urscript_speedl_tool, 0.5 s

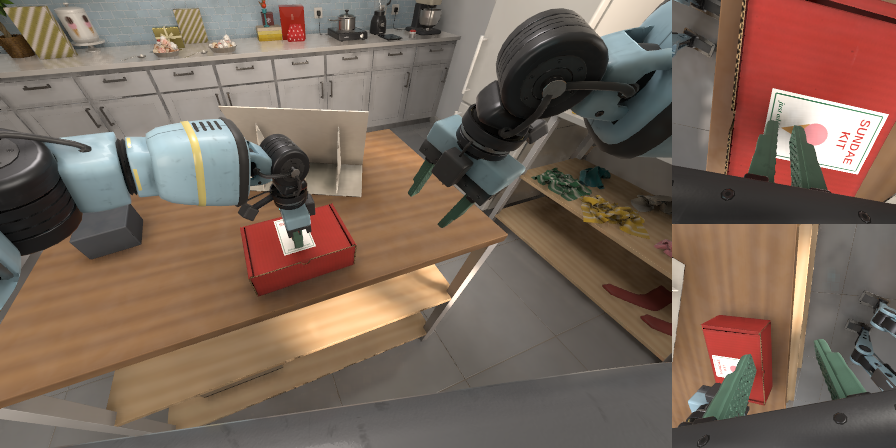R 153 263 299, -17 97 19, 57 25 -78, 60. L -89 437 372, 0 100 0, -36 0 93, 14. Base. Head -7 46. Camera 534, 0 72 69, 100 0 0

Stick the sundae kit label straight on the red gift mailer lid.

speedl(in_tool([0.000, 0.000, 0.000, 0.00, 0.00, 0.00]), a=5) # right
rq_move(116) # right
speedl(in_tool([0.000, 0.000, 0.019, 0.00, 0.00, 0.00]), a=5) # left
rq_move(223) # left
set_base([0.000, 0.000, 0.000])
set_head([0.00, 0.00])
